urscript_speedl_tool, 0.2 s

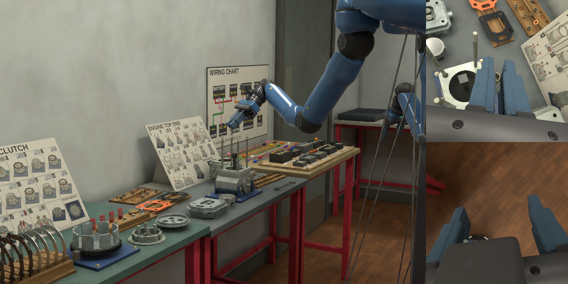R 779 353 2342, -4 86 52, 92 -17 35, 70. L 75 291 2153, -66 64 -39, -51 0 86, 11. Base. Camera 1349, 0 17 99, 100 0 0

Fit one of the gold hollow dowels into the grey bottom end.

speedl(in_tool([0.000, 0.000, 0.000, 0.00, 0.00, 0.00]), a=5) # right
rq_move(65) # right
speedl(in_tool([-0.018, -0.001, 0.010, 0.00, 0.00, 0.00]), a=5) # left
rq_move(255) # left
set_base([0.000, 0.000, 0.00])
